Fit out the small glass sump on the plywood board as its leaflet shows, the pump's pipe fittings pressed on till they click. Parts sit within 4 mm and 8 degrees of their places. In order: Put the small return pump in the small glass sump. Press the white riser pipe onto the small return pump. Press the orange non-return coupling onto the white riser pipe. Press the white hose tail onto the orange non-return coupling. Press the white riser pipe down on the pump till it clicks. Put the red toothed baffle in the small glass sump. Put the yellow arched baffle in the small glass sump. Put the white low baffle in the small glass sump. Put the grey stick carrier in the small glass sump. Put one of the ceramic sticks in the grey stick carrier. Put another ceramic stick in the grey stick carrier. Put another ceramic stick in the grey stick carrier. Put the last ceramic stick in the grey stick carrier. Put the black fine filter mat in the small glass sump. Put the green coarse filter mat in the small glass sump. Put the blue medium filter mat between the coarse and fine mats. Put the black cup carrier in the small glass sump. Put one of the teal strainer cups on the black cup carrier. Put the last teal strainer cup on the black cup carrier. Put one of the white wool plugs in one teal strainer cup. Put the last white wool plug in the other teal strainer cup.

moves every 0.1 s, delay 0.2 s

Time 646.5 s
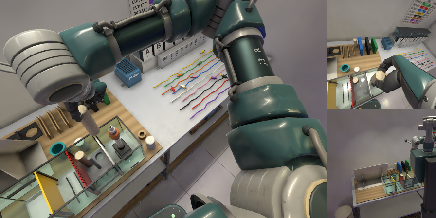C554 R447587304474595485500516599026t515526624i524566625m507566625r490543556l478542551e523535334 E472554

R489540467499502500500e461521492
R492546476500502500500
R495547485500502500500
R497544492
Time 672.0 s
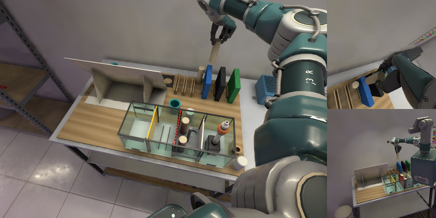C555 R563605417501600500589499545025t514525624i524564626m506565625r490543556l478542551e574549328 E472554

R489500466500502500500
R487500457500503500500
R485500452500504500500
R484500450499504500500
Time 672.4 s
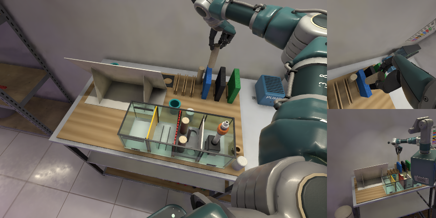C555 R559605404501600501591499542025t514525624i524564626m506565625r490543556l478542551e582549323 E472554

R483501449499505500500m500494498
R484501449499505500500e514499489
R484501450499505501500
R484500450499505501500
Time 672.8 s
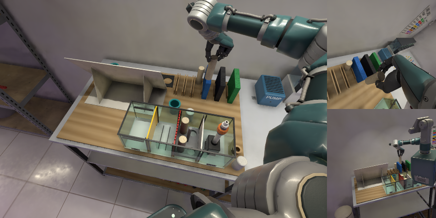C554 R553605386501600501593499537025t514525624i524564626m506565625r490543556l478542551e588550320 E472554

R484501449499505500500
R484501449499505500500
R483501450499505500500e501496498
R484501450499505500500e500486499
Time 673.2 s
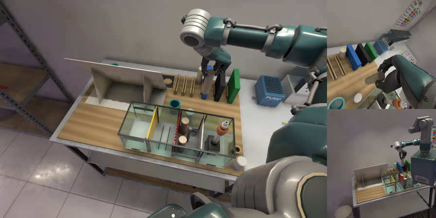C554 R546606363500600502596499529025t514525624i524564626m506565625r490543556l478542551e593552316 E472554

R484503451499505500500e496485502
R485510452498504500500e494492504
R487519460498503500500e494501506
R492529475499502500500e494507506
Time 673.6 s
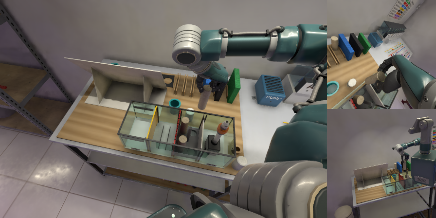C554 R539608343500600501597500523025t514525624i524564626m506565625r490543556l478542551e591546317 E472554

R496533489
R498529496499501500500
R499521498
R500514498
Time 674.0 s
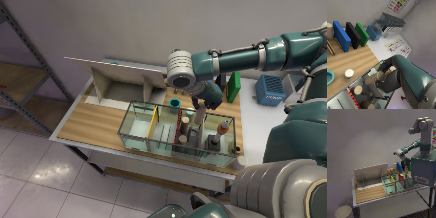C554 R537620337500600500598500521025t514525624i524564626m506565625r490543556l478542551e588549320 E472554

R499508498
R499503499
hold
hold
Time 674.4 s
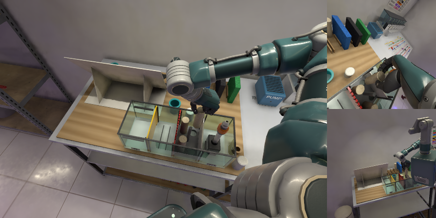C554 R537624337500600500598500521025t514525624i524564626m506565625r490543556l478542551e587550321 E472554

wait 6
R499500499
Rt503517496
hold
hold
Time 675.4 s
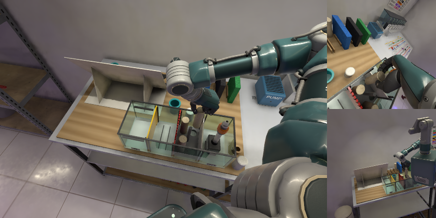C554 R537625337500600500598500521025t514525624i524564626m506565625r490543556l478542551e587550321 E472554

hold
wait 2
R499503498
R499507498
R498511498501500500500
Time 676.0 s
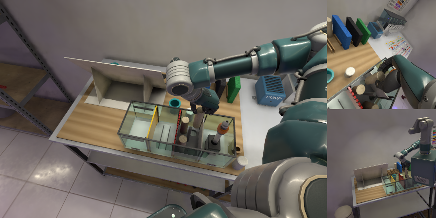C554 R537625337500600500598500521025t515525624i524564626m506565625r490543556l478542551e587550321 E472554

R498514498
R499520498501500501500
R499523498
R499521498
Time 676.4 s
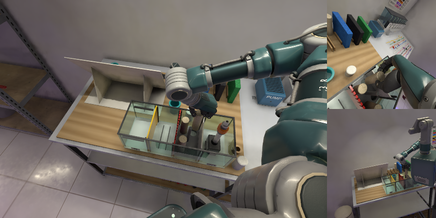C554 R536632337500600501598500521025t515525624i524564626m506565625r490543556l478542551e585553322 E472554

R499517499e494502504
R499512499e495500503
R500509498e498502501
R500507498
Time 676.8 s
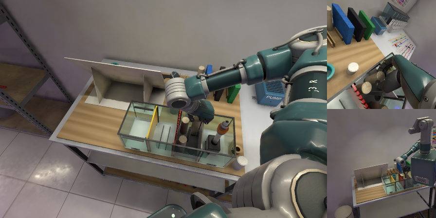C554 R536640337499600501598500521025t515525624i524564626m506565625r490543556l478542551e582555324 E472554

R500506499
R499507499
R499508498
R499507498
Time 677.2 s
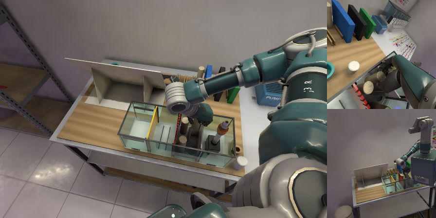C554 R536644337499600501598500521025t515525624i524564626m506565625r490543556l478542551e582557325 E472554

R500504499
R500502499
hold
hold
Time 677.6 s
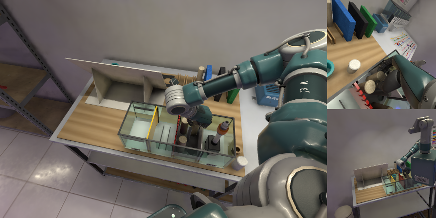C554 R536646337499600501598500521025t515525624i524564626m506565625r490543556l478542551e581558325 E472554

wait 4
Rt501509498i499495498m500497499
Rt500501500i500499500m500499500
Rt500499500i500501500m500501500
Rt500499500i500502500m500502500
Rt500499500i500503500m500503500
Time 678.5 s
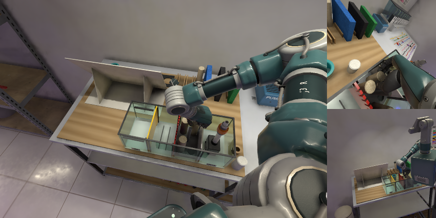C554 R536646337499600501598500521027t515523624i524564626m506565625r490543556l478542551e581558325 E472554

Rt500498500i500504500m500503500
Ri500504500
Ri501504500
Ri501504500
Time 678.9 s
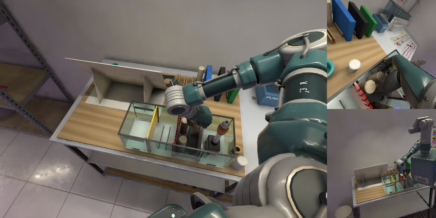C554 R536646337499600501598500521031t514521624i523565626m506568625r490543556l478542551e581558325 E472554

Ri501505501m500501500
hold
hold
Ri501503500
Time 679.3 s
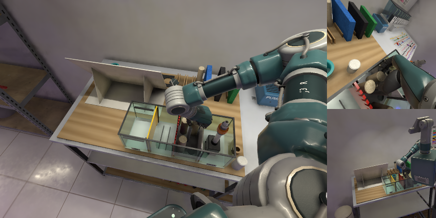C554 R536646337499600501598500521033t514520624i523568626m506569625r490543556l478542551e581558325 E472554

R500494500
R500485500
R500474502499498500500t501501500
R500465506498495499500t501502500i501502500
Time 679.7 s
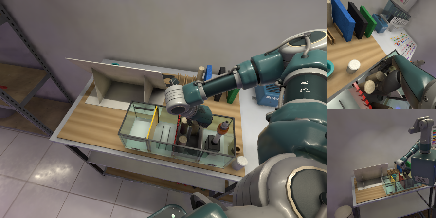C554 R536644337500600501598500521034t514520624i523569626m506570625r490543556l478542551e582557325 E472554

R503465516496491498500t500496500i500508500m500507500r500498504l500498503
R505471530494487498500i500507500l500499503
R507480540493485498500t500496500i500504500r500498507l501498506e506488495
R507489543494484497500l500499503
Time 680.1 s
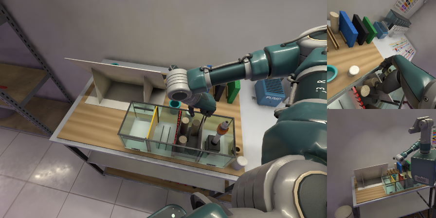C554 R538630344502600496595500532043t515518624i524577626m506575625r490541559l478541553e586552322 E472554

R506495542494483496500r500500504l500500503
R506498540494483496500r500500502l500500502
R506499538495483496500r500500502
R506500537495483495500
